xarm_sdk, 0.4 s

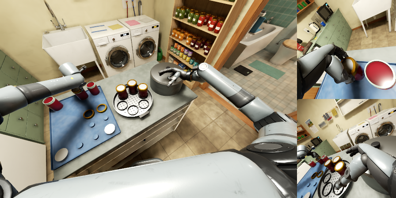R 585 -187 202, -16 89 -42, 98 18 1, 96, tips 17 -13 122, 29 106 123, 6 107 125, -13 40 67. L 683 429 110, 0 1 -100, -47 -88 -1, 64, tips 17 -6 124, 27 -86 125, 6 -88 124, -14 -43 56. Camera 122 -12 644, 58 -9 -81, -15 -99 0
right.set_servo_cartesian([584.6, -186.7, 202.3, 179.3, -65.2, 101.0])
right.set_gripper_position(850)
right.move_thumb(17.4, -13.2, 121.8)
right.move_index(29.1, 106.2, 123.2)
right.move_middle(5.6, 107.3, 124.5)
right.move_ring(-13.1, 40.4, 66.6)
left.set_servo_cartesian([683.0, 429.2, 109.9, -179.5, 0.2, -28.1])
left.set_gripper_position(569)
left.move_thumb(16.8, -6.3, 123.6)
left.move_index(27.2, -86.4, 124.8)
left.move_middle(5.6, -87.7, 124.4)
left.move_ring(-13.5, -42.5, 56.4)

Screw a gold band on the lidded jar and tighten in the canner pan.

right.set_servo_cartesian([585.5, -186.4, 202.3, 179.4, -65.1, 100.9])
right.move_thumb(17.5, -13.4, 122.1)
right.move_index(29.5, 105.7, 124.0)
right.move_middle(5.6, 107.5, 124.3)
right.move_ring(-13.1, 40.4, 66.7)
left.set_servo_cartesian([681.6, 429.3, 106.6, -179.9, 0.3, -71.9])
left.set_gripper_position(434)
left.move_thumb(18.8, -33.4, 120.6)
left.move_index(26.2, -73.9, 123.8)
left.move_middle(5.6, -73.2, 122.5)
left.move_ring(-13.3, -41.8, 57.0)
